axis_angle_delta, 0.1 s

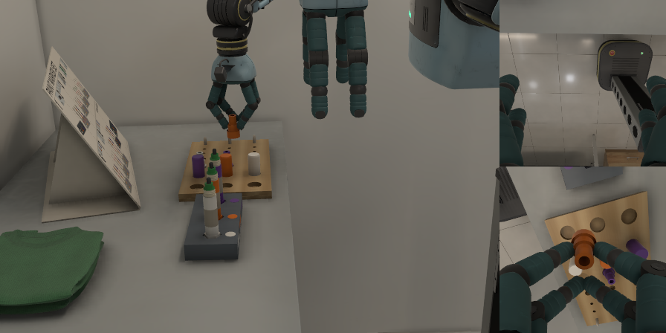R 425 -225 161, 0 -1 -100, 97 -25 0, 15, tips 19 -14 131, 19 17 131, -19 7 129, -19 -5 129. L 293 361 377, 0 0 -100, 0 -100 0, 112, tips 19 66 131, 19 -66 131, -19 -66 131, -19 66 131. Base. Camera 362 1048 560, 3 -93 -37, -100 -2 -4

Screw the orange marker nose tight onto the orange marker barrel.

right position: 2.2 6.7 2.1; rotation: 0.03 0.00 1.00 17.0; gripper: 0.0; thumb: 0.0 0.8 -0.3; index: 0.0 -1.3 -0.5; middle: 0.0 -0.7 -0.3; ring: 0.0 0.7 -0.3
left position: 0.0 0.0 0.0
base: 0.0 0.0 0.0
